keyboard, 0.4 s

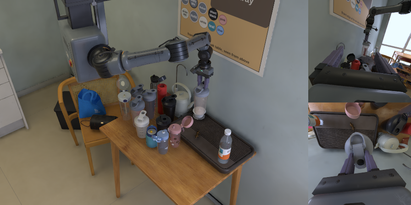R 260 1055 1494, 1 100 0, -76 1 65, 34. L -156 1056 1752, 92 -17 -35, -36 0 -93, 94. Base. Camera 1410, -1 62 78, 100 2 0

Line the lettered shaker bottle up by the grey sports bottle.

R> a83 r40 w15 q4 x33
